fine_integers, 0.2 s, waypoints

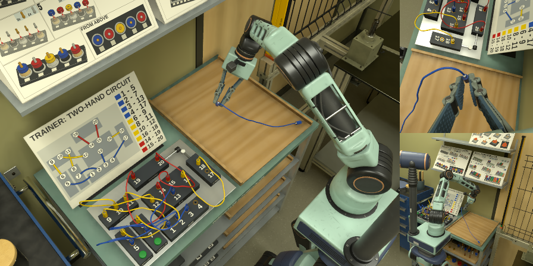R 550 4 225, 11 40 -91, 87 40 28, 13. Base. Camera -25 697 1208, 42 -44 -80, -71 -71 1
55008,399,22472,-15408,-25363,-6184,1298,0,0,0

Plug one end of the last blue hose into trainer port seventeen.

51354,5680,22536,-16382,-22816,-6579,35,6,9,1
